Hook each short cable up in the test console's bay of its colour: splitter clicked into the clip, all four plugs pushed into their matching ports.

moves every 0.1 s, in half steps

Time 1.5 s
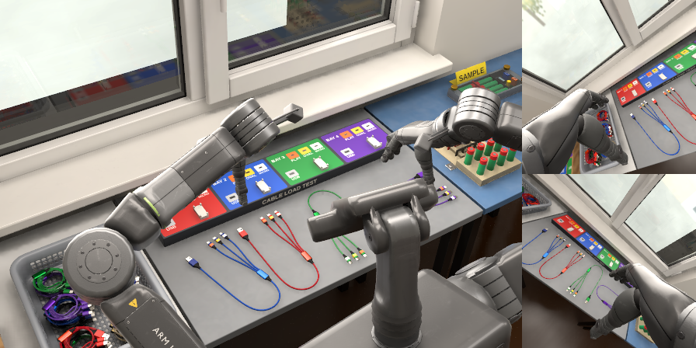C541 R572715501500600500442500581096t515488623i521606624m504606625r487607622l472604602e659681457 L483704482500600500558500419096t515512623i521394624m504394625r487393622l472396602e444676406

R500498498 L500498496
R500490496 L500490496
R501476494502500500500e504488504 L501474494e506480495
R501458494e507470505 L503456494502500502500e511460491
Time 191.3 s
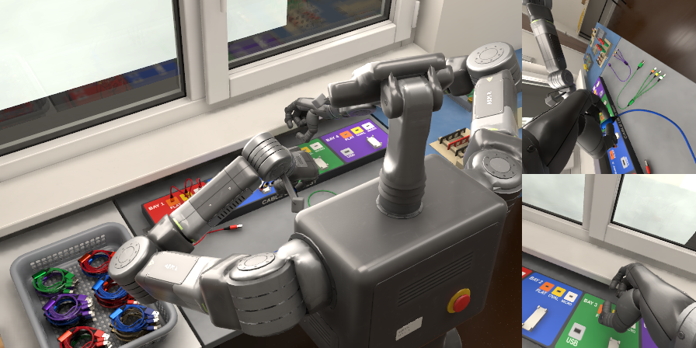C541 R520759587459591491450485585013t517527606i517567607m507543574r490541566l478539560e618685544 L516742521477589538414499449003t517466606i519442608m506455563r490457556l478458551e447731452

R500496496 L500492584547500528500
L485498578549500528500
L477498574545500526500
L472498569532500517500
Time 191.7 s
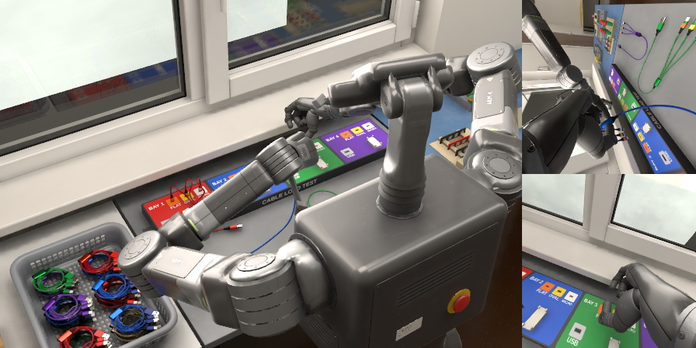C541 R520759586459591491450485585013t517527606i517567607m507543574r490541566l478539560e618685544 L513741538462568563414499448003t517466606i519442608m506455563r490457556l478458551e450732456

L468496561517502508500
L465494556
L465490552502500500500
L472492543489500493500
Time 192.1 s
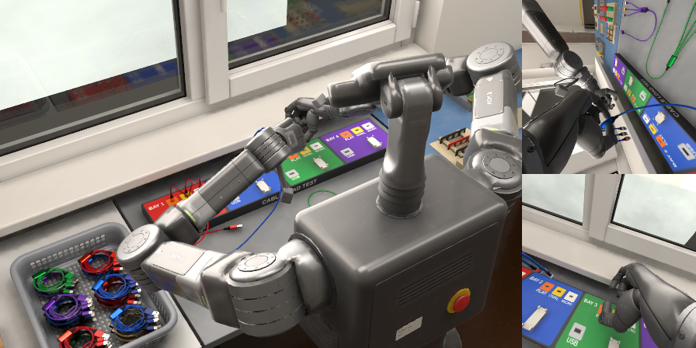C541 R520759587459591491450485585013t517527606i517567607m507543574r490541566l478539560e618685544 L507740551461565565414500449003t517466606i519442608m506455563r490457556l478458551e450729457

L475492534477500486500
L481492528464500477500
L484494524455500472500
L484494524451500468500
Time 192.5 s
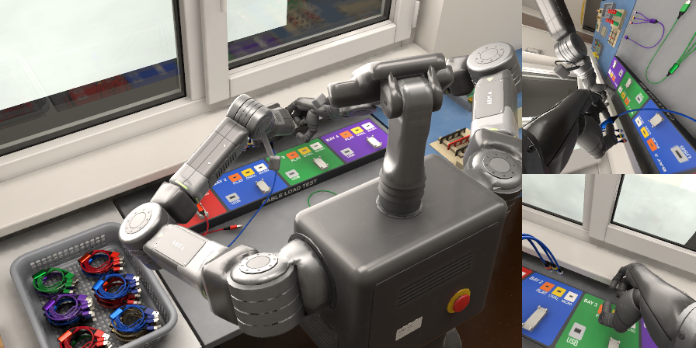C541 R520759587459591491450485585013t517527606i517567607m507543574r490541566l478539560e618685544 L503740556473586544414499449003t517466606i519442608m506455563r490457556l478458551e451721463

L484496522449500469500
L484496522449500469500
L484496522451500468500
L486498519455500472500
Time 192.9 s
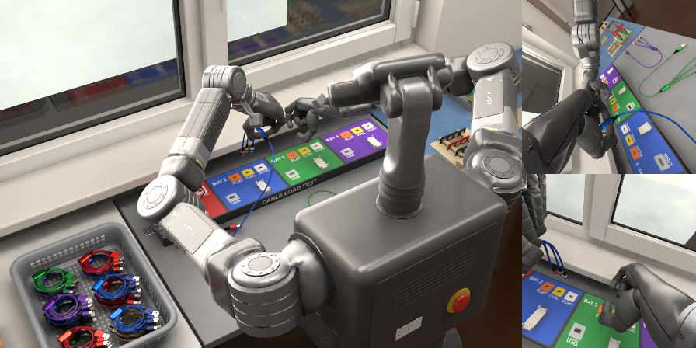C541 R520759587459591491450485585013t517527606i517567607m507543574r490541566l478539560e618685544 L501740560492599514414500449003t517466606i519442608m506455563r490457556l478458551e459713473

L488500517460498476500e557444549
L489500515466498479500e558438545
L489498511477498486500e556446537
L491500507481500490500e570446536
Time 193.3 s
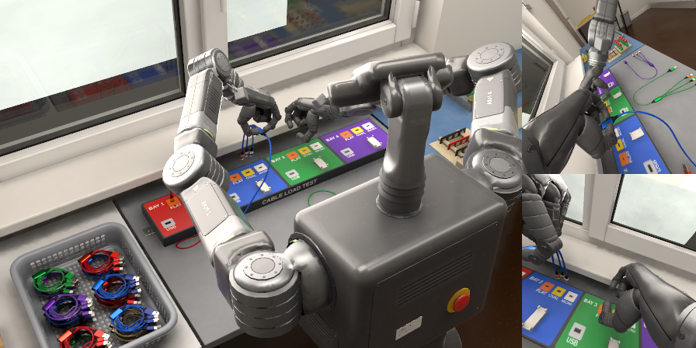C541 R520759587459591491450485585013t517527606i517567607m507543574r490541566l478539560e618685544 L500740563507599488414500449003t517466606i519442608m506455563r490457556l478458551e470702482

L492500503485500491500e575446529
Le550466519
L498498496
hold
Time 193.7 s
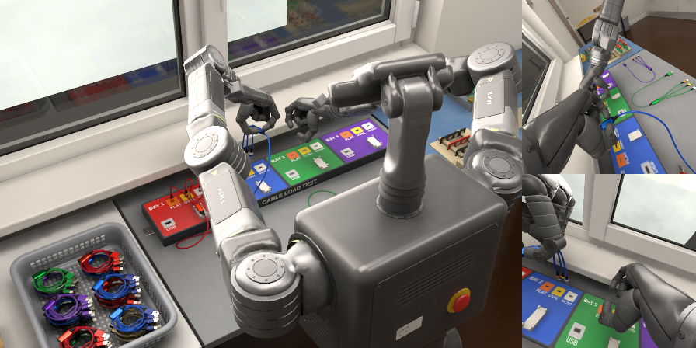C541 R520759587459591491450485585013t517527606i517567607m507543574r490541566l478539560e618685544 L499740563511598483414500449003t517466606i519442608m506455563r490457556l478458551e480695486

hold
hold
hold
L503508488
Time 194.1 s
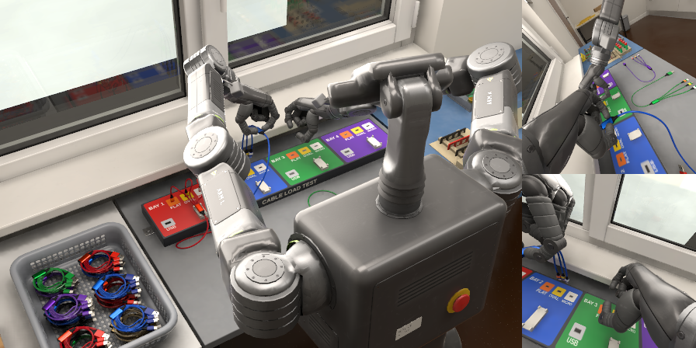C541 R520759587459591491450485585013t517527606i517567607m507543574r490541566l478539560e618685544 L499741563510598483414500449003t517466606i519442608m506455563r490457556l478458551e480695486

L506522477
L507530471500500498500t502493497i501508496e443540475
L508530473e456526478
L506526481e477514488
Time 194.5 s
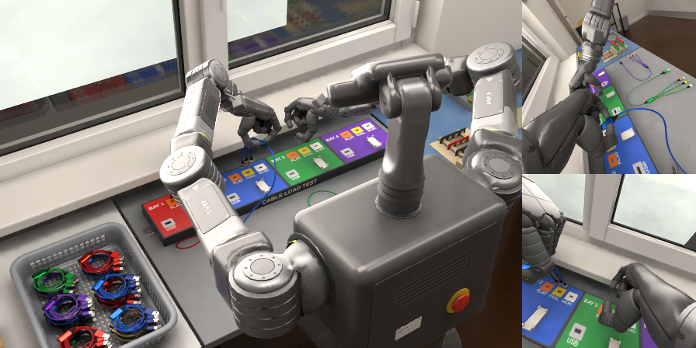C541 R520759586459591491450485585013t517527606i517567607m507543574r490541566l478539560e618685544 L501747559511598482414500449003t518466606i518442607m506455563r490457556l478458551e469703481

L503524492e498510496
L502518498e506502499
L502516498e506502499
L498508496e504502500
